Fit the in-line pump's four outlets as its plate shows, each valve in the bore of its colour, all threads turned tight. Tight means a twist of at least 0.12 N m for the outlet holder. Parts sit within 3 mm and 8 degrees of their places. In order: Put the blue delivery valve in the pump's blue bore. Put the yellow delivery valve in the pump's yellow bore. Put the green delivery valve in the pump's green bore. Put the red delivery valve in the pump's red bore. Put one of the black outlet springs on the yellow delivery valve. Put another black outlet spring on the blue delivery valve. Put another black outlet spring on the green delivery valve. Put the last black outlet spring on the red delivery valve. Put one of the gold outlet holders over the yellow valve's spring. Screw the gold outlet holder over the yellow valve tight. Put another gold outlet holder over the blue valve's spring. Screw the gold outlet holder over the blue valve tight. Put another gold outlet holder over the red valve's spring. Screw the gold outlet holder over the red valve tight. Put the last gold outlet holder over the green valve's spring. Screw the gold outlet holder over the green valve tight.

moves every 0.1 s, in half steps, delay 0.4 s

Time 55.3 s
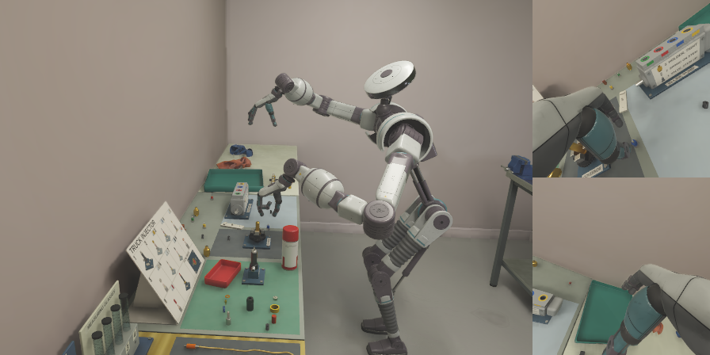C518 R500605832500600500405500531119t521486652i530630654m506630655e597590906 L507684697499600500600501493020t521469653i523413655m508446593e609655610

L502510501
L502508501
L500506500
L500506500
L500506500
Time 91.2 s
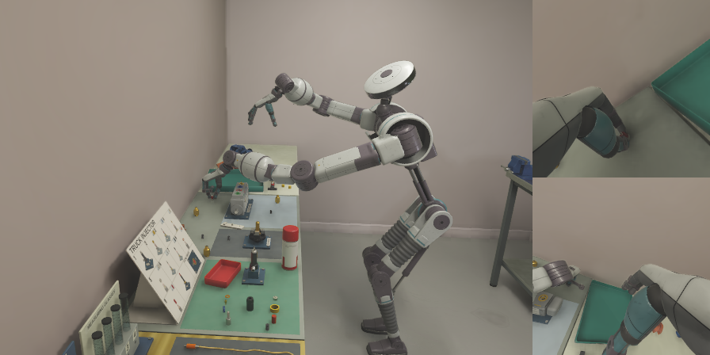C518 R500605832500600500405500531119t521486652i530630654m506630655e597590906 L431699793497600500600503493001t521458654i525429656m509446593e550647720

Li502510497m500500496
Lm500500496
Lm500500496
Lm500500496
hold
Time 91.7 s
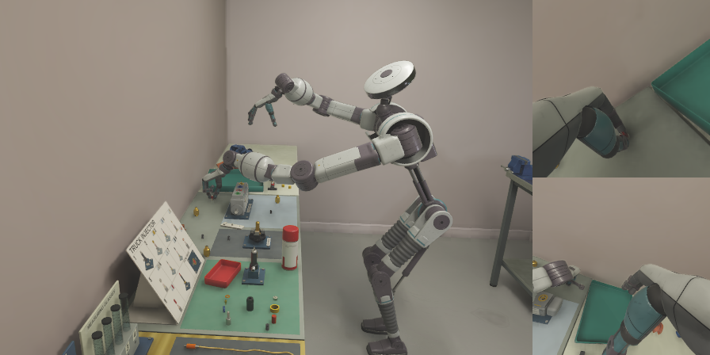C518 R500605832500600500405500531119t521486652i530630654m506630655e597590906 L431699793497600500600503493000t521457653i524430655m509447589e550647720

Lm500500496
L503488499500502500500
L503468497500506500500
L513444486500508500500m500499498
L525428472501510498500
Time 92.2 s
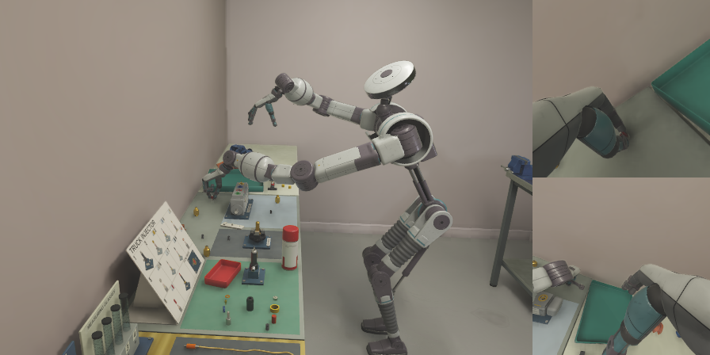C518 R500605832500600500405500531119t521486652i530630654m506630655e597590906 L431699793497600500600503493000t521457653i525430655m509446583e550647720

L542424455501512498500
L553426443501514498500m500499499
L562432433501514498500e510512393
L565438430501514498500e511508394
L567440427501514498500
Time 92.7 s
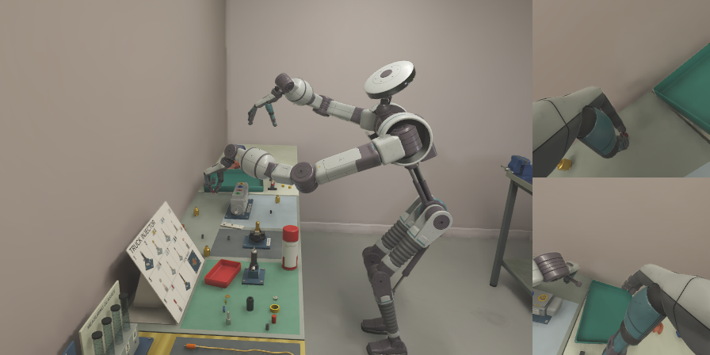C518 R500606832500600500405500531119t521486652i530630654m506630655e597590906 L434688789497600500599503487000t521457653i525430655m509445579e549647713

L571446426500514496500
L572448425500512496500
L572452425499512497500
L570468426499514497500
L564492434500514496500
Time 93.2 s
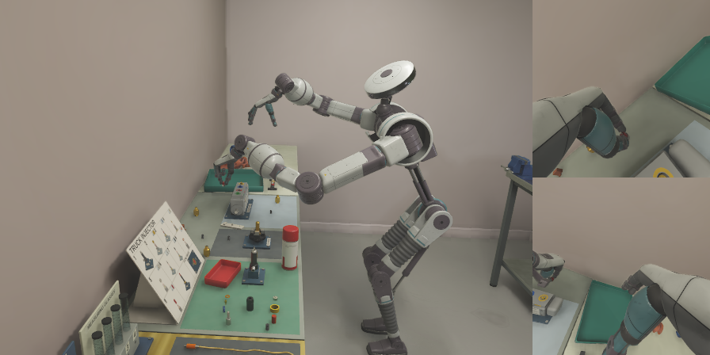C518 R500606832500600500405500531119t521486652i530630654m506630655e597590906 L450671773496600501597505475000t521457653i525430655m509444579e552651687

L546516450500514496500e532512436
L525534472502514496500e525512458
L508534491501510498500
hold
hold
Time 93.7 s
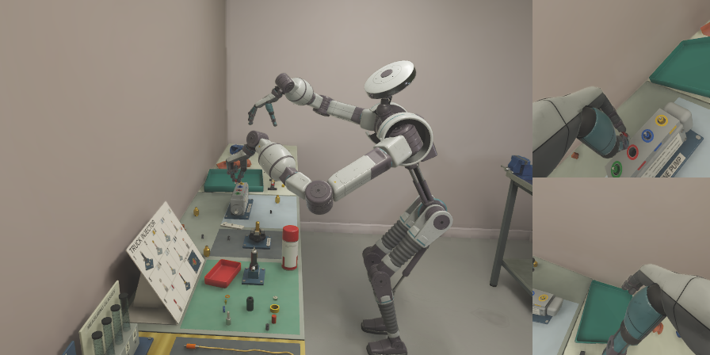C518 R500605832500600500405500531119t521486652i530630654m506630655e597590906 L466662757496600501594504465000t521457653i525430655m509444579e560653664

L500498500
hold
L501502498
L500506500t502491498
L502508501
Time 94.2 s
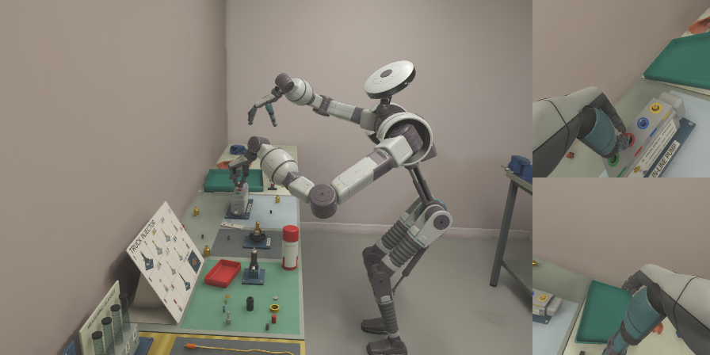C518 R500606832500600500405500531119t521486652i530630654m506630655e597590906 L469668753497600502591503459000t521457653i525430655m509444579e563655659

L502508501
L502508501
L500508500
L500508500
L500506500
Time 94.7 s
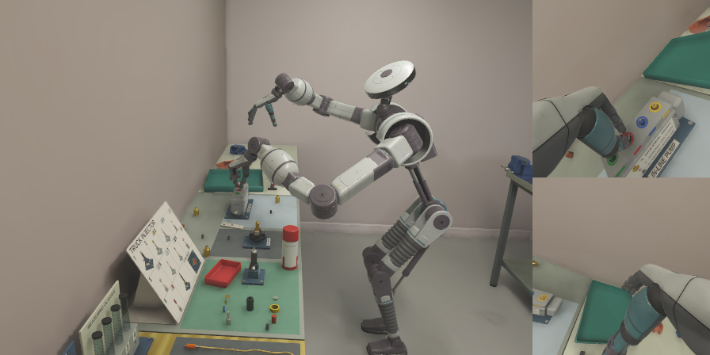C518 R500606832500600500405500531119t521486652i530630654m506630655e597590906 L470669753497600502591503459000t522457653i525430655m509444579e563656659

L500506500
L500506500
L500506500
L500504500
hold
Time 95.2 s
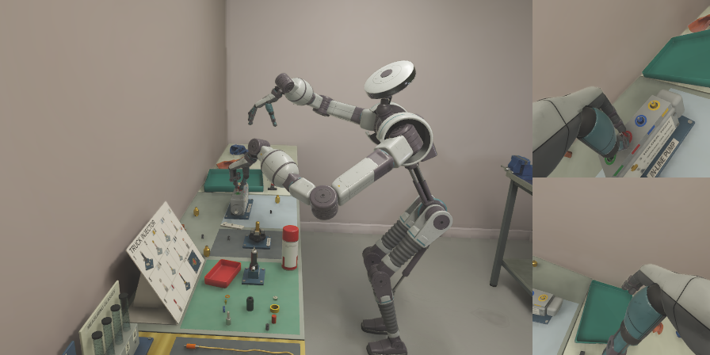C518 R500605832500600500405500531119t521486652i530630654m506630655e597590906 L470671753497600502591503459000t522457653i525430655m509444579e564657658

hold
Lt501495499i500505499
Lt500501500i500501500
Li500500499
Lt500501500i500500499
Lt500501500i500499500
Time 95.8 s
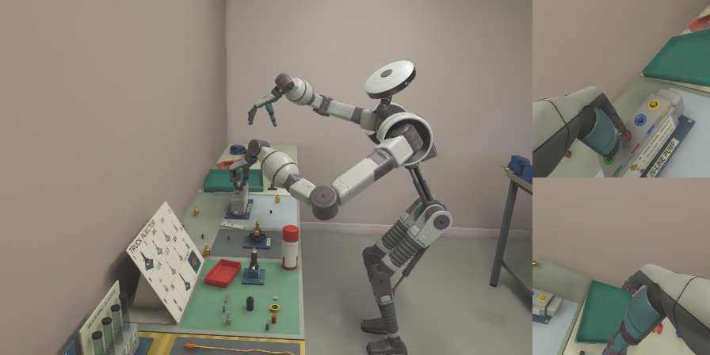C518 R500605832500600500405500531119t521486652i530630654m506630655e597590906 L470672753497600502591503459000t522457653i525430655m509444579e564657658

Lt500502500i500499500
Lt500506500i500495500m500500501
Lt500510500i499490499m500500502
Lt500514500i498489500m500501509
Lt500512500m500500507
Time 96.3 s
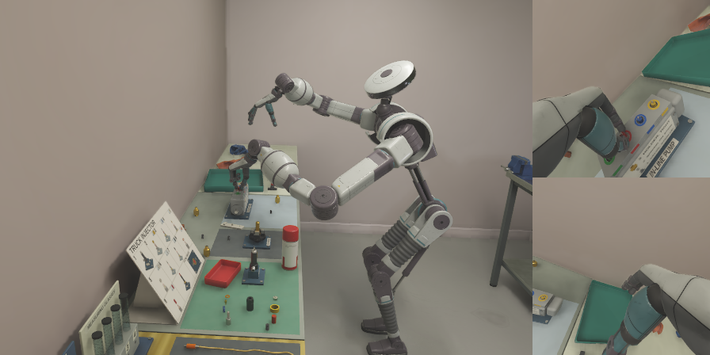C518 R500605832500600500405500531119t521486652i530630654m506630655e597590906 L470672753497600502591503459002t521459653i524428655m509444579e564657659

Lt500509500i499497500m500501505
Lt501500500m500500503
L500488500t500496500
L500468500t500494500m500500503
L498450484500498500500t500495500m500500503
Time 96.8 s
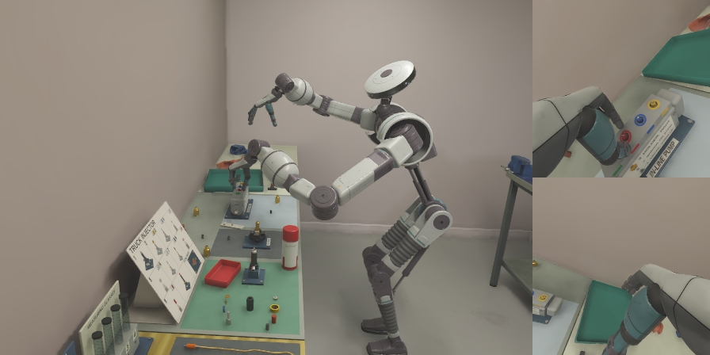C518 R500605832500600500405500531119t521486652i530630654m506630655e597590906 L470672753497600502591503459021t521472653i523416655m509445586e564657658

L495446456500494500500
L492464424500490500500m499500503
L491492400500488500500
L493518390500488500500e539498430
L490528389499488502500e545500428
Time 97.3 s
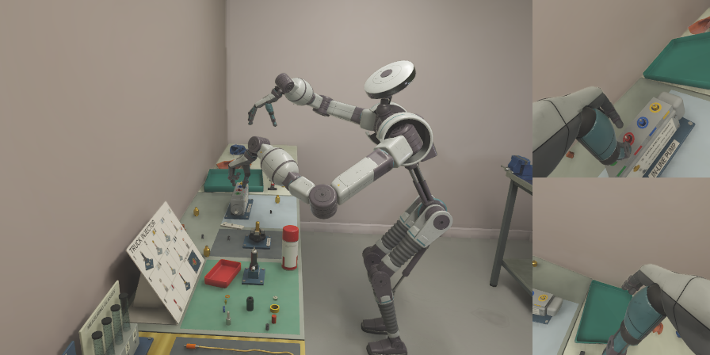C518 R500605832500600500405500531119t521486652i530630654m506630655e597590906 L470667752497600502591503459018t522469653i523416655m509446590e563655658

L491532391499490502500
L492536394500490500500
L490536393502490501500
L490538393502488501500
L491538391499488502500
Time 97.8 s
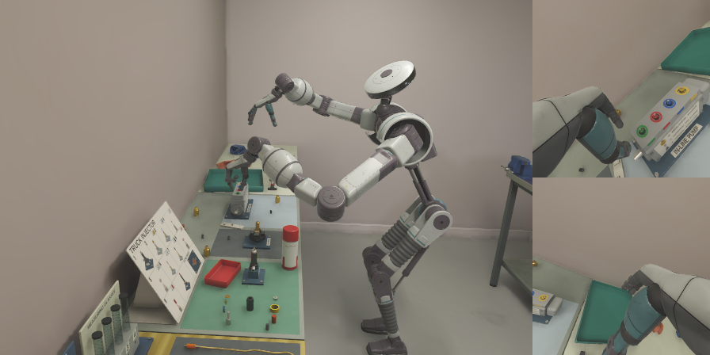C518 R500605832500600500405500531119t521486652i530630654m506630655e597590906 L468665728496600501595504468017t522468653i523416655m508446593e570653644

L491538391499488502500e546494450
L492540394499490502500e545492452
L492540394499490502500
L492544403499490502500
L493546412500488500500
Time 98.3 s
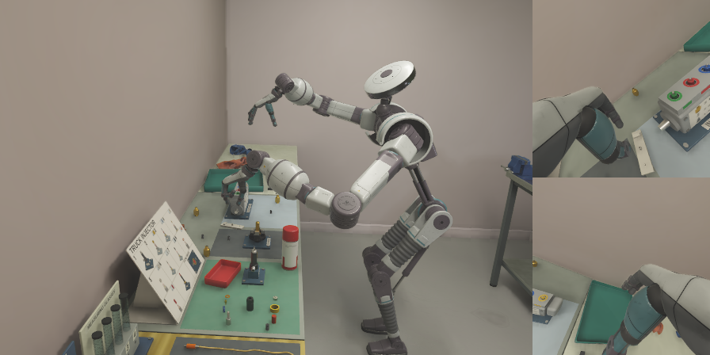C518 R500605832500600500405500531119t521486652i530630654m506630655e597590906 L465674701495600501597505477017t522468653i523416655m508446593e582654630

L494542434500488500500
L497538457499488502500
L499528478499492502500
L500516491
hold
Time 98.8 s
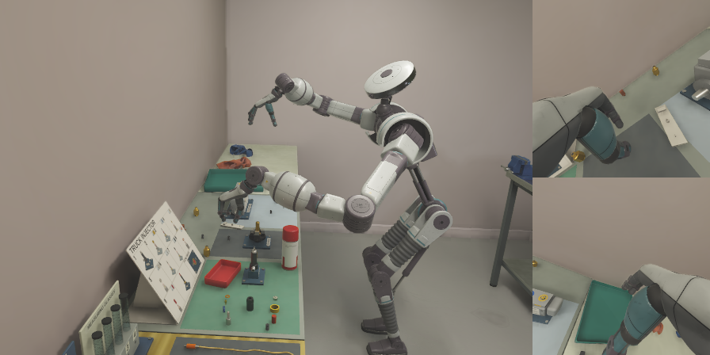C518 R500605832500600500405500531119t521486652i530630654m506630655e597590906 L463684676494600501599506486017t522468653i523415655m508446593e592653620

hold
hold
L502510501
L502522501
L502530501
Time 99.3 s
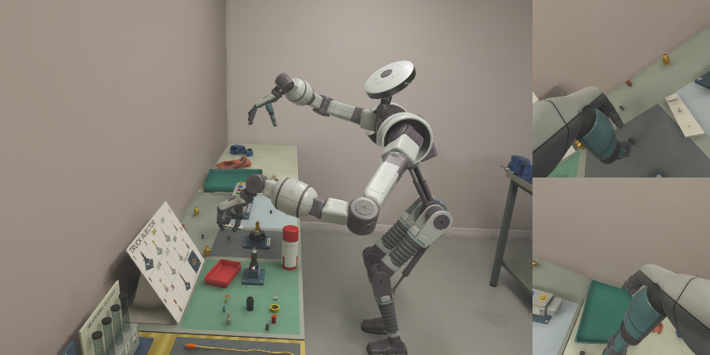C518 R500605832500600500405500531119t521486652i530630654m506630655e597590906 L462690669494600501599507492017t522468653i523416655m508446593e595655619

L499530502
L499528502
L500524500
L500516500
L500512500
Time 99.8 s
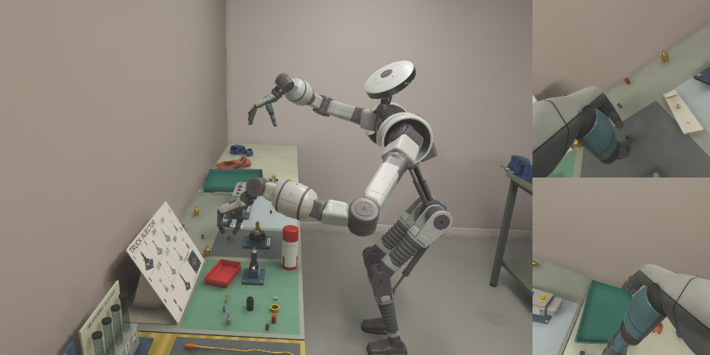C518 R500605832500600500405500531119t521486652i530630654m506630655e597590906 L463695669494600500599506492017t522468653i523415655m508446593e596656619

L500508500
hold
hold
hold
Lt499497500i500504500
